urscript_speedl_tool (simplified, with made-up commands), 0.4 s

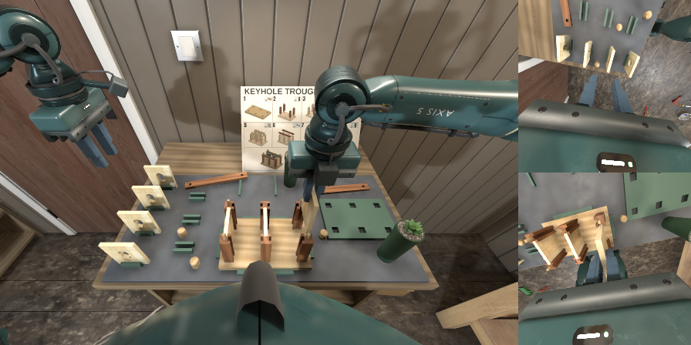R 106 332 267, 0 100 0, 100 0 0, 8. L -314 275 325, 0 100 -1, 0 -1 -100, 28. Base. Head 0 45. Camera 556, 0 71 71, 100 0 0

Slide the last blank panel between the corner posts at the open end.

right: speedl(in_tool([-0.001, 0.000, 0.037, 0.00, 0.01, 0.00]), a=5)
right: rq_move(254)
left: speedl(in_tool([0.000, 0.000, 0.000, 0.00, 0.00, 0.00]), a=5)
left: rq_move(190)
set_base([0.000, 0.000, 0.000])
set_head([0.00, 0.00])
